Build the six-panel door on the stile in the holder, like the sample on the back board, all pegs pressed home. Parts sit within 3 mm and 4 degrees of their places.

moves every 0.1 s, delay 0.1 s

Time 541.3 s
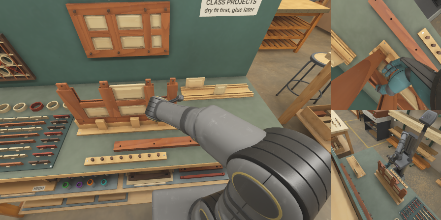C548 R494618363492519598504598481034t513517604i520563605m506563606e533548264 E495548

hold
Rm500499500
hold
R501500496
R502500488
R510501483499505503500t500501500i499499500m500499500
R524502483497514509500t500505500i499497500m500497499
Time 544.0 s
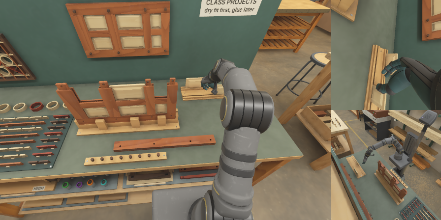C548 R561630404541590515440514579028t513519604i520560605m506560605e544565305 E495548

R543488535508534532500
R543488533509533532500
R538495529508529528500
R530508522507523522500
R520517514505515515500
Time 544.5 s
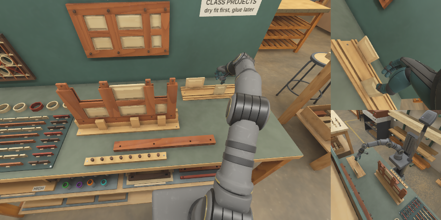C548 R576627418504599514483487598028t513519604i520560605m506560605e553578313 E495548

R510519508
R504514504
R501508501
hold
hold
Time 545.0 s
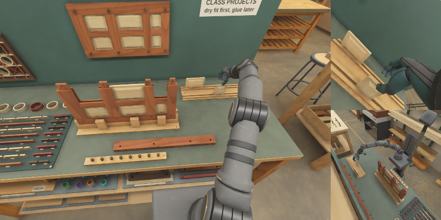C548 R579633420498599517491483598028t513519604i520560605m506560605e556581315 E495548

hold
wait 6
R499499499
hold
hold
R500499500
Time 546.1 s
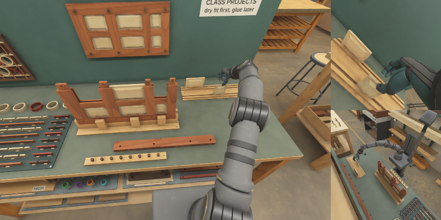C548 R579633420498599517491483598028t513519604i520560605m506560605e555580314 E495548

hold
hold
R500507500
R500514500
R500523500
R500527500500501500500
